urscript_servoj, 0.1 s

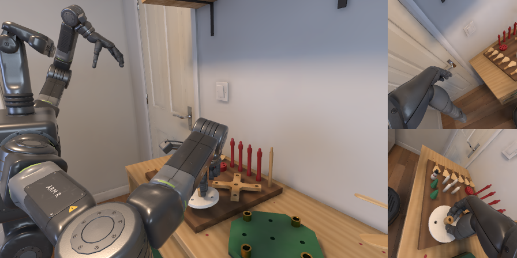R joints 75 75 -60 111 105 -69 -27, 428 -285 87, 0 0 -100, 50 87 0, 14, tips 15 30 124, 24 62 126, 6 58 124, -10 40 63, -21 39 57. L joints 151 57 -79 95 104 -116 42, 330 304 453, 0 0 -100, -100 0 0, 96, tips 15 12 123, 21 -106 124, 4 -106 125, -13 -107 122, -28 -104 102. Torso joints 248. Base. Camera 113 -785 437, 49 83 -27, 86 -52 -4
servoj([1.3036, 1.3029, -1.0416, 1.9338, 1.8343, -1.1992, -0.4699]) # right
rq_move(217) # right
set_thumb([0.015, 0.030, 0.124]) # right
set_index([0.024, 0.062, 0.126]) # right
set_middle([0.006, 0.058, 0.124]) # right
set_ring([-0.010, 0.040, 0.063]) # right
set_little([-0.021, 0.039, 0.057]) # right
servoj([2.6424, 0.9919, -1.3845, 1.6535, 1.8229, -2.0215, 0.7404]) # left
rq_move(0) # left
set_thumb([0.015, 0.012, 0.123]) # left
set_index([0.021, -0.106, 0.124]) # left
set_middle([0.004, -0.106, 0.125]) # left
set_ring([-0.013, -0.107, 0.122]) # left
set_little([-0.028, -0.104, 0.102]) # left
set_torso([0.248])
set_base([0.000, 0.000, 0.0000])

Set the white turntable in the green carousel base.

servoj([1.3847, 1.3102, -1.0664, 1.8194, 1.9035, -1.2757, -0.5664]) # right
rq_move(254) # right
set_thumb([0.016, 0.037, 0.122]) # right
set_index([0.023, 0.056, 0.125]) # right
set_middle([0.006, 0.056, 0.123]) # right
set_ring([-0.010, 0.040, 0.060]) # right
set_little([-0.021, 0.039, 0.055]) # right
servoj([2.6420, 0.9920, -1.3846, 1.6546, 1.8232, -2.0211, 0.7413]) # left
set_base([0.000, 0.000, 0.0002])
